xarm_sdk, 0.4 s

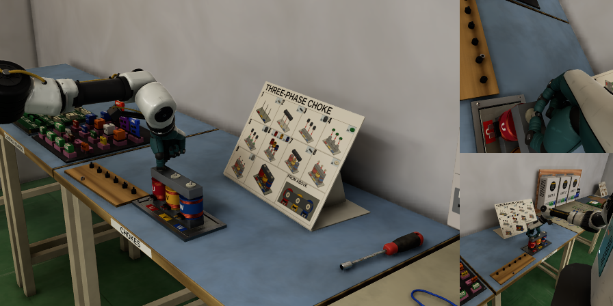R 415 -567 102, 0 0 -100, 88 47 0, 0, tips 18 35 106, 19 56 108, 6 44 72, -10 40 64, -21 39 58. Base. Camera -654 -1461 663, 78 51 -35, 54 -84 -1
arm.set_servo_cartesian([414.5, -567.4, 101.8, -180.0, 0.0, 117.9])
arm.set_gripper_position(0)
arm.move_thumb(17.5, 34.8, 105.8)
arm.move_index(18.7, 55.7, 107.5)
arm.move_middle(6.2, 43.7, 72.1)
arm.move_ring(-9.7, 40.1, 63.9)
arm.move_little(-21.0, 39.0, 57.9)
base.move(0.0, 0.0, 0.0)

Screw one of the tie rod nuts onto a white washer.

arm.set_servo_cartesian([412.8, -568.5, 102.2, -179.5, -0.2, 91.1])
arm.move_thumb(17.6, 38.5, 103.7)
arm.move_index(19.0, 52.0, 105.7)
arm.move_middle(6.2, 43.7, 68.2)
arm.move_ring(-9.6, 40.0, 59.2)
arm.move_little(-20.8, 39.0, 54.4)
base.move(0.0, 0.1, 0.0)
